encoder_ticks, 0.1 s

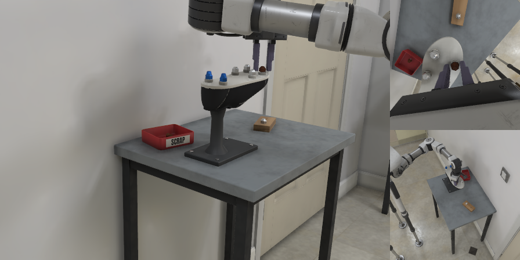R joints -3 95 79 106 82 99 145, 545 -371 213, 0 -1 -100, -94 -35 0, 25. Torso joints 616. Base. Camera 369 862 392, 27 -92 -28, -96 -29 3
2017,3128,2946,3255,2983,3173,3698,25,616,0,0,2048

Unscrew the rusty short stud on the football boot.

2017,3127,2945,3254,2984,3174,3724,25,616,0,0,2048
